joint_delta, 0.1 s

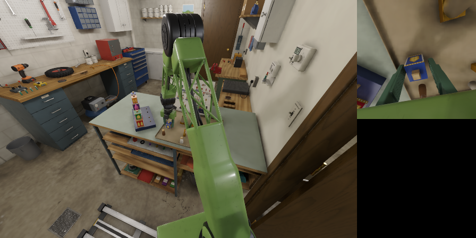R joints -4 39 112 1 29 38, 793 55 24, 0 1 -100, -57 -82 0, 55. Torso joints 637. Base. Head -14 38. Camera 24 173 691, 76 -20 -61, -25 -97 0

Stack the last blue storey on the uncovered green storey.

R499500500495501505500 B500500500 E500500
